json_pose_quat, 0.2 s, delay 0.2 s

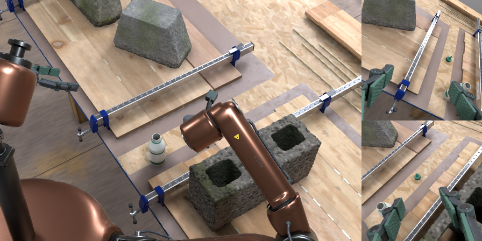R 489 -342 1162, 68 2 -73, 13 -99 9, 62. L 591 118 1123, 56 -55 -62, -58 -80 18, 96. Camera -382 -435 2286, 60 12 -79, 20 -98 1
{"right": {"position": [0.489, -0.342, 1.162], "rotation": [0.018, 0.928, 0.075, 0.366], "gripper": 0.062}, "left": {"position": [0.591, 0.118, 1.123], "rotation": [0.209, 0.866, -0.241, 0.384], "gripper": 0.096}}

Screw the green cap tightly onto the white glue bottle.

{"right": {"position": [0.520, -0.339, 1.144], "rotation": [0.046, 0.927, 0.171, 0.332]}, "left": {"position": [0.577, 0.093, 1.105], "rotation": [0.204, 0.863, -0.251, 0.387]}}
